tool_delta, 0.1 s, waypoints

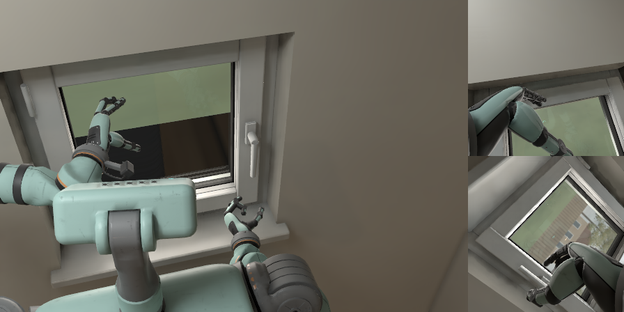R 45 1023 892, 50 7 86, -86 -9 51, 32, tips 13 9 104, 13 70 106, 5 37 62. L -205 718 836, 47 51 72, 35 65 -68, 81, tips 13 11 103, 18 -88 105, 4 -90 105. Camera 2192, 1 69 72, 100 -1 0

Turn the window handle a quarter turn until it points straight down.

done
